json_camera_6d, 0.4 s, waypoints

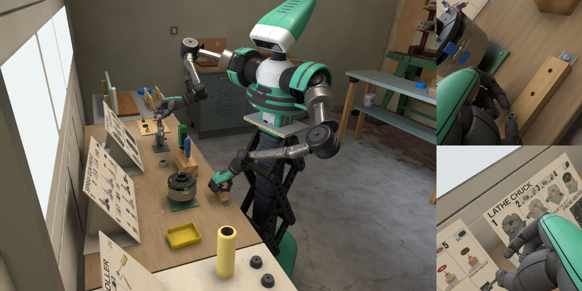R -267 -130 1376, -52 79 -32, -78 -30 54, 7, tips 15 31 125, 16 63 125, 6 43 74, -10 40 66, -22 39 59. L 8 211 1380, -2 89 45, 100 3 -1, 7, tips 17 -31 106, 18 -63 108, 7 -43 74, -10 -41 66, -21 -39 59. Base. Camera 832, 3 -89 -45
{"right": {"position": [-0.267, -0.130, 1.376], "rotation": [-0.332, -0.540, -0.774, -0.784, -0.298, 0.544], "gripper": 0.007, "thumb": [0.015, 0.031, 0.125], "index": [0.016, 0.063, 0.125], "middle": [0.006, 0.043, 0.074], "ring": [-0.010, 0.040, 0.066], "little": [-0.022, 0.039, 0.059]}, "left": {"position": [0.008, 0.211, 1.380], "rotation": [0.023, -0.446, 0.895, 1.000, 0.028, -0.011], "gripper": 0.007, "thumb": [0.017, -0.031, 0.106], "index": [0.018, -0.063, 0.108], "middle": [0.007, -0.043, 0.074], "ring": [-0.010, -0.041, 0.066], "little": [-0.021, -0.039, 0.059]}, "base": [0.000, 0.000, 0.000]}

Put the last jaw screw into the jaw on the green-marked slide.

{"right": {"position": [-0.267, -0.130, 1.376], "rotation": [-0.332, -0.540, -0.773, -0.784, -0.298, 0.545], "gripper": 0.007, "thumb": [0.015, 0.031, 0.125], "index": [0.015, 0.063, 0.125], "middle": [0.006, 0.043, 0.074], "ring": [-0.010, 0.041, 0.066], "little": [-0.021, 0.039, 0.059]}, "left": {"position": [0.006, 0.211, 1.379], "rotation": [0.022, -0.446, 0.895, 1.000, 0.029, -0.011], "gripper": 0.000, "thumb": [0.017, -0.036, 0.106], "index": [0.018, -0.058, 0.108], "middle": [0.007, -0.043, 0.074], "ring": [-0.010, -0.041, 0.066], "little": [-0.021, -0.039, 0.060]}, "base": [0.000, 0.000, 0.000]}
